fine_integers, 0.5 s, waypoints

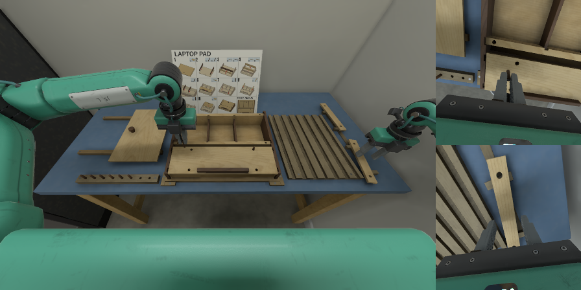R 448 -584 35, 0 0 -100, -20 -98 0, 46. L 455 119 119, 0 1 -100, 0 -100 -1, 7. Base. Head 0 52. Camera 130 -2 504, 62 0 -79, 0 -100 0
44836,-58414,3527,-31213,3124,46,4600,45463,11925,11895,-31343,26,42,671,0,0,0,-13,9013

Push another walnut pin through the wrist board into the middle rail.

44811,-58346,3573,-31208,3121,48,4600,46445,9952,10738,-31386,20,-18,0,3,-7,-1,-16,9013
